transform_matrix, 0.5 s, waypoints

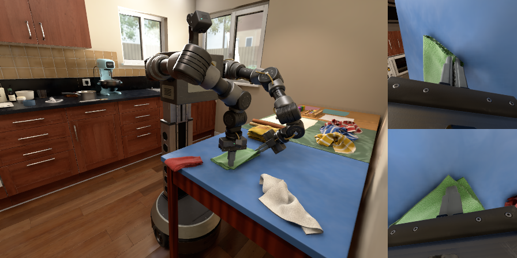R 482 -142 862, 0 1 -100, -45 -90 0, 0. L 491 72 860, -66 -17 -73, 74 3 -67, 3. Base. Camera 905 -738 1266, -71 62 -33, 66 75 2
right matrix: 0.895 -0.446 -0.001 0.482 -0.446 -0.895 0.006 -0.142 -0.004 -0.005 -1.000 0.862; gripper: 0.000
left matrix: -0.135 0.739 -0.660 0.491 0.985 0.031 -0.167 0.072 -0.103 -0.673 -0.732 0.860; gripper: 0.003
base: 0.000 0.000 0.000

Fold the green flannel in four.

right matrix: 0.896 -0.445 -0.002 0.482 -0.445 -0.896 0.004 -0.142 -0.004 -0.003 -1.000 0.861
left matrix: -0.136 0.740 -0.659 0.492 0.985 0.031 -0.168 0.072 -0.104 -0.672 -0.733 0.865; gripper: 0.013
